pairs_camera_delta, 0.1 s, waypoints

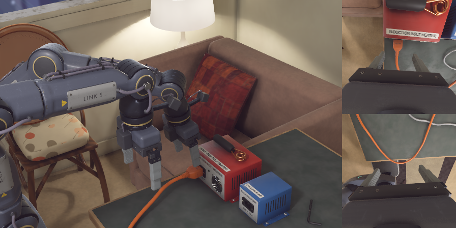R -64 124 1195, 4 87 50, 54 40 -74, 110. L 45 110 1488, 19 80 57, 52 41 -75, 77. Camera 958, -4 -86 -50

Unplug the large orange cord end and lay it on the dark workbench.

R: position x=+0 y=+0 z=+0 rotation rx=+0.1 ry=-0.1 rz=+0.0 | L: position x=+12 y=+29 z=+29 rotation rx=+0.0 ry=-0.1 rz=+0.1 grip=-16
